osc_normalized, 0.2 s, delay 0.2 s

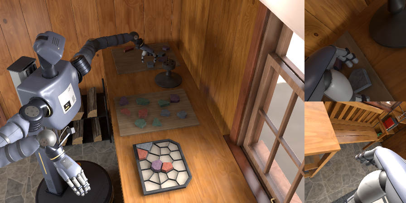R 404 -415 1086, 0 0 -100, 96 -29 0, 96, tips 15 -12 123, 21 106 124, 4 106 125, -13 107 122, -28 104 102. L 274 813 887, 0 -1 -100, -90 -44 0, 70, tips 15 -4 125, 24 -89 125, 6 -89 126, -10 -40 66, -21 -39 60. Base. Camera 940 -1029 2143, -25 72 -64, 94 33 0

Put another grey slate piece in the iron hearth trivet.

[0.000, 0.000, 0.000, 0.000, 0.000, 0.000, -1.00, 0.000, 0.000, 0.000, 0.000, 0.000, 0.000, 0.000, 0.000, 0.000, 0.000, 0.000, 0.000, 0.000, 0.000, 0.000, 0.002, 0.024, -0.002, 0.000, 0.002, 0.005, -0.47, 0.000, 0.000, 0.000, 0.000, 0.000, 0.000, 0.000, 0.000, 0.000, 0.000, 0.000, 0.000, 0.000, 0.000, 0.000, 0.000, 0.000, 0.000]
